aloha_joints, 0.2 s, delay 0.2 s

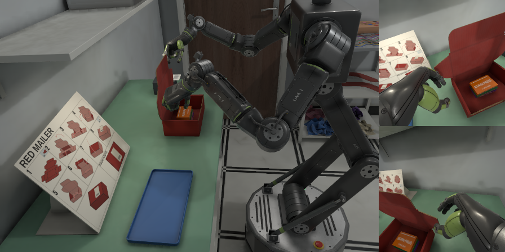R joints 43 33 -16 86 68 -70 31, 604 -193 1042, 0 71 -70, 100 0 1, 32, tips 15 23 124, 24 70 126, 6 70 125, -10 40 66, -21 39 59. L joints 36 38 -26 110 47 -79 46, 523 169 992, 0 -39 -92, -100 -1 0, 34, tips 15 -22 124, 24 -71 125, 6 -71 125, -10 -40 66, -22 -39 60. Torso joints 463. Base. Camera 308 1133 1517, 16 -83 -53, -99 -13 -8
[0.634, 0.665, -0.458, 1.928, 0.823, -1.378, 0.800, 0.35, 0.015, -0.022, 0.124, 0.024, -0.071, 0.125, 0.006, -0.071, 0.125, -0.010, -0.040, 0.066, -0.022, -0.039, 0.060, 0.750, 0.572, -0.279, 1.494, 1.181, -1.219, 0.536, 0.33, 0.015, 0.023, 0.124, 0.024, 0.070, 0.126, 0.006, 0.070, 0.125, -0.010, 0.040, 0.066, -0.021, 0.039, 0.059, 0.463, 0.000, 0.000, 0.000]

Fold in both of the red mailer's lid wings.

[0.719, 0.621, -0.303, 1.577, 1.143, -1.229, 0.589, 0.29, 0.015, -0.026, 0.124, 0.024, -0.069, 0.125, 0.006, -0.069, 0.125, -0.010, -0.040, 0.065, -0.021, -0.039, 0.060, 0.751, 0.572, -0.280, 1.493, 1.180, -1.220, 0.536, 0.33, 0.015, 0.024, 0.125, 0.024, 0.070, 0.126, 0.006, 0.071, 0.126, -0.010, 0.040, 0.067, -0.021, 0.039, 0.059, 0.463, 0.000, 0.000, 0.000]
